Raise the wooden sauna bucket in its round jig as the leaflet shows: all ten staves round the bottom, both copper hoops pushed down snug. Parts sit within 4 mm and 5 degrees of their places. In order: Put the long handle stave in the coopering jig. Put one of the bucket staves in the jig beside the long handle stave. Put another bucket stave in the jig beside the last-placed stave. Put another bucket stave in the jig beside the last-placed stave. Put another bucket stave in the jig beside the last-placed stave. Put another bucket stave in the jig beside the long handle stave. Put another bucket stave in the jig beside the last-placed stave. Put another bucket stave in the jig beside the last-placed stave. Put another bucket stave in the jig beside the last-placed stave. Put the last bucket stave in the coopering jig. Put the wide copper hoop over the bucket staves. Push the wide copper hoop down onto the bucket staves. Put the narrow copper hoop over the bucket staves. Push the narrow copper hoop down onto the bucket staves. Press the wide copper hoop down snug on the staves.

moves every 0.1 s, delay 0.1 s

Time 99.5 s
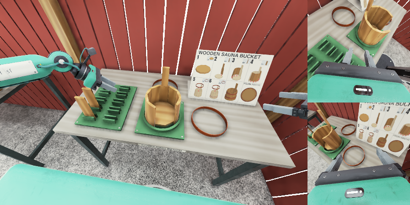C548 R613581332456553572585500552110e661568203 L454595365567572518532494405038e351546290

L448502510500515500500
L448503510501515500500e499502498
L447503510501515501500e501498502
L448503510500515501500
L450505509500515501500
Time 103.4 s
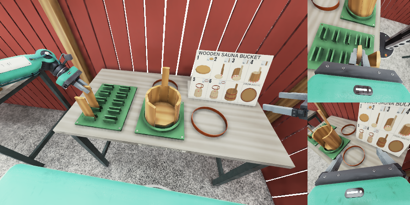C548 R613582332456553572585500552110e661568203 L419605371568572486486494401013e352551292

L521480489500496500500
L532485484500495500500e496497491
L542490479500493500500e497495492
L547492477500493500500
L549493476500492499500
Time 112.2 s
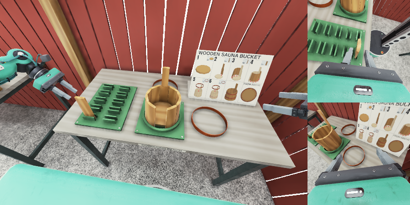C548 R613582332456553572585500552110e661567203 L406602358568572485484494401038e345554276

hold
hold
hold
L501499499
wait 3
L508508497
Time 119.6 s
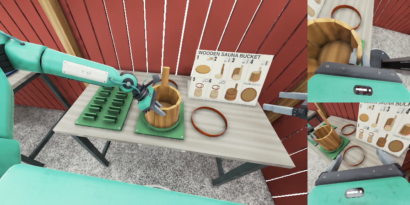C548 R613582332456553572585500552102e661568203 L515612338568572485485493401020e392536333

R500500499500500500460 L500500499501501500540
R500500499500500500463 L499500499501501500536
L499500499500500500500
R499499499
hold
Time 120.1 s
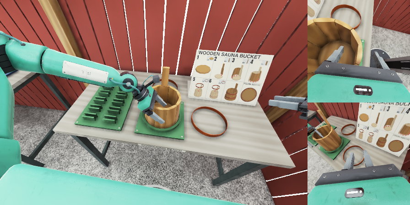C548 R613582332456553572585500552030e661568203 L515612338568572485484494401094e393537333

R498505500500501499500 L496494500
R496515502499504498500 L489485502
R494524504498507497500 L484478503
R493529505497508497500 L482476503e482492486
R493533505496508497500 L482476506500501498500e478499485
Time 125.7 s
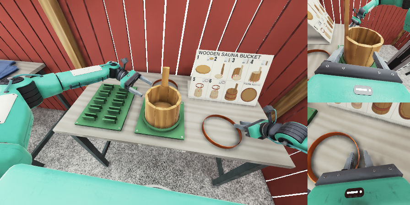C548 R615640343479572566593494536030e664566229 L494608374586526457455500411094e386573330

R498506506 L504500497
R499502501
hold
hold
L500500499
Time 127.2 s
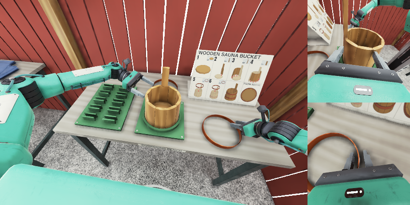C548 R614644346479572566593494536018e664568233 L496608373586526457455500411094e387574330

hold
hold
hold
R499493499
R499481499
R497471501
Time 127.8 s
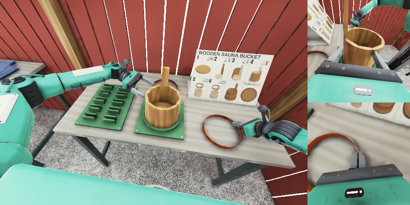C548 R614642346480572566593493536003e664568232 L496608373586526457455500411094e387574330

R491466503
R484463508
R477460512
R472459515
R468458516e498499527
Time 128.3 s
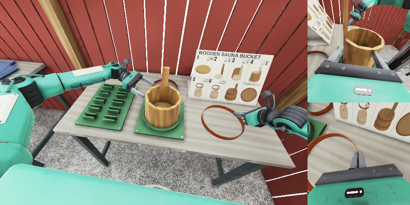C548 R607623350480572566593493536003e664566233 L496608373586526457455500411094e387574330

R468457517
R467456516
R466457514
R467457513
R467457512
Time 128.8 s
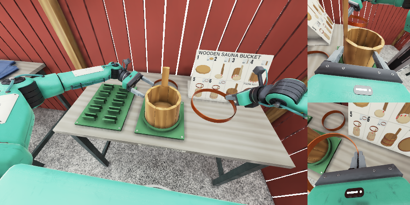C548 R590601358480572566593493536003e662566249 L496608373586526457455500411094e387574330

R467456511e489489538
R466456509e488486537
R466456508e486485538
R465458508e483485539 Le501498502
R464460509e480485540
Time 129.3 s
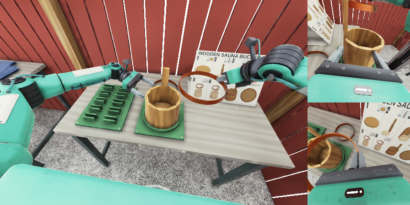C548 R573579363480572566593494536003e656559269 L496608373586526457455500411094e387573330

R460461511e476481543 Le501496501
R456470511e473484542
R452484513e468488543
R451499515e466495541
R455515514501500501500e468504535
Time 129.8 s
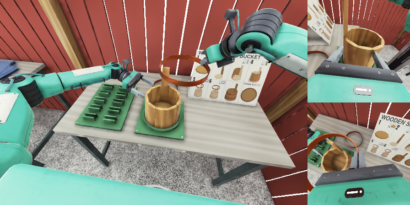C548 R550565370480573566593494536003e643552291 L496608373586526457455500411094e387573330

R461526512e473512528
R473531508e482515518
R488534502e494517506
R498535498
R501536496
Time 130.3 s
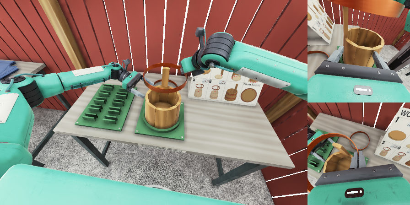C548 R536580375480572566593494535003e632556304 L496608373586526457455500411094e387572330

R500533497
R500535497
R500529497
R500516498
R500506498
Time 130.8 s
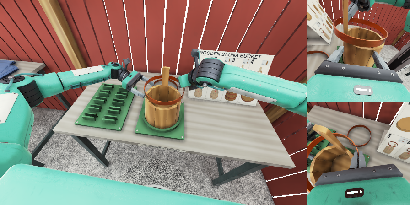C548 R536596374479572567593494536003e632567302 L496608373586526457455500411094e387573330

hold
hold
hold
R499502500
R498505500
R497506500499500501500
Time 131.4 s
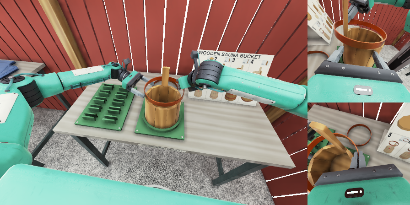C548 R536597374479572566593494536003e633568302 L496608373586526457455500411094e387573330

R498505500
R499504499500500501500e500499500
R500504498
hold
hold
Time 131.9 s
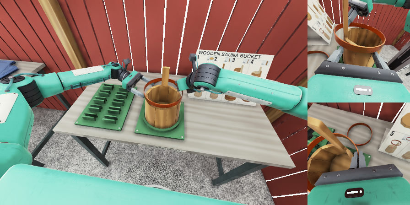C548 R535600374479572566593494536003e632569302 L496608373586526457455500411094e387573330

hold
hold
R500500499500500500521
hold
hold
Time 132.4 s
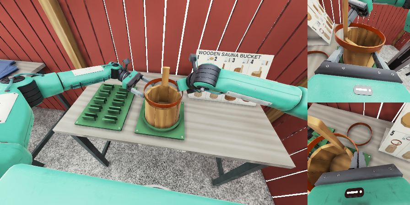C548 R535600374479572566593494536006e632569302 L496608373586526457455500411094e387573330

R500500499
R500496497
R501488494
R503481492502497501500
R503480492503493502500
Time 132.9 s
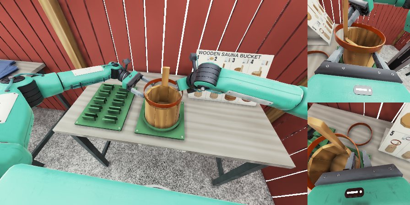C548 R535598373479572566593495536024e632568302 L496608373586526457455500411094e387573330

R504484495504488503500
R507487498506485504500
R510492501507483505500
R511497502506483505500
R511502504505483505500
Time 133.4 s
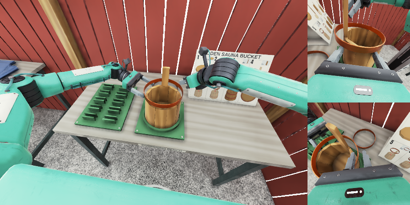C548 R538591372461565565584496554024e641567293 L496608373586526457455500411094e387573330

R511505504505483506500e516503478
R510508502505483507500e513505480
R510509501505483507500e510507483
R508511499505483507500e507510487
R506512496505483507500e504517489
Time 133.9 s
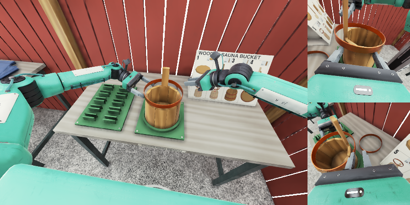C548 R544594374436554555564498577024e649570282 L496608373586526457455500411094e387573330

R504512491504483507500
R501511488503483507500
R498512485503482508500
R495511484503482508500
R494511484502483508500
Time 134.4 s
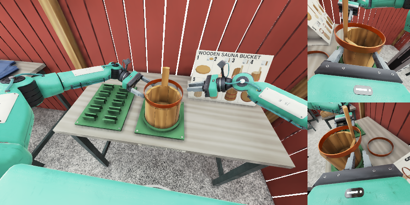C548 R546600370416541535538499592024e649582277 L496608373586526457455500411094e387573330

R494511485501483508500
R493512487501483508500
R491513490501485508500
R492511493500489505500
R495507497500495502500
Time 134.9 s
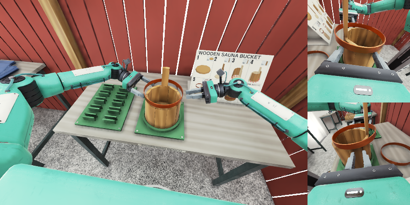C548 R542606363404528509510500600024e643596278 L496608373586526457455500411094e387573330

R497503499
R499502499500500500500
hold
hold
hold
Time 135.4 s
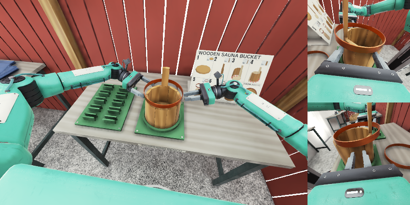C548 R541609363404526505505500600024e641598280 L496608373586526457455500411094e387573330

R494499499
R490498498
R489498498
R492498499
R496496499
R499495499 L500499499
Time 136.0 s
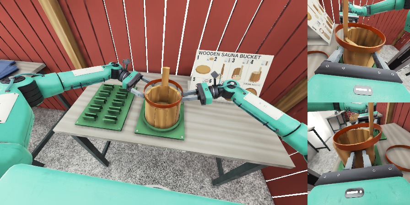C548 R537608363404526505505500600024e640598281 L496608373586526457455500411094e387573330

R500494499 L500497499
R500494498 L500495498
R500496494 L500496494
R500498490 L500498490
R500500487 L500500487
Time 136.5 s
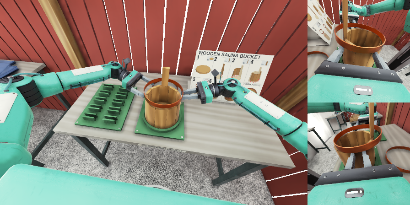C548 R537605362404526505505500600024e641597281 L496607372586526457455500411094e386572330

R499502488 L500502488
R499507492 L499507492
R500511496 L499511496
R500513498 L500513499
R500514499e499503500 L500514499
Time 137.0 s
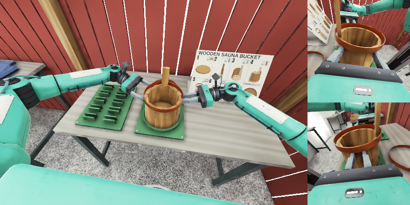C548 R537608358404526505505500600024e642598278 L496609368586526457455501411094e384574328

R500517499 L500516499
R500519499 L500519499
R500520499 L499520499
R501519499 L499520500
R501517499 L499517500
